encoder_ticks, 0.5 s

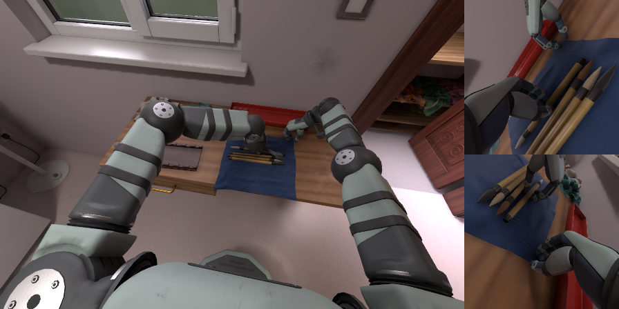R joints 86 4 38 14 21 -66 -103, 655 -158 814, -4 -13 -99, 25 96 -14, 10, tips 13 28 105, 18 51 105, 4 50 105, -11 51 102. L joints 95 4 67 79 55 26 -24, 573 -22 815, 1 1 -100, -99 13 -1, 9, tips 14 -28 105, 17 -50 105, 4 -49 106, -10 -46 102. Torso joints 686. Base. Head 10 55. Camera 127 12 1408, 56 10 -82, 17 -98 0
3028,2094,2478,2213,2291,1303,873,10,13,28,105,18,51,105,4,50,105,-11,51,102,3134,2094,2814,2950,2673,2342,1777,9,14,-28,105,17,-50,105,4,-49,106,-10,-46,102,686,0,0,2048,2162,2674

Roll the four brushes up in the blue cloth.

3028,2094,2478,2213,2291,1303,873,10,12,28,105,18,51,105,4,50,105,-11,51,102,3130,2105,2828,2988,2695,2366,1799,0,13,-32,103,18,-48,105,3,-47,105,-10,-46,102,685,0,0,2048,2162,2674
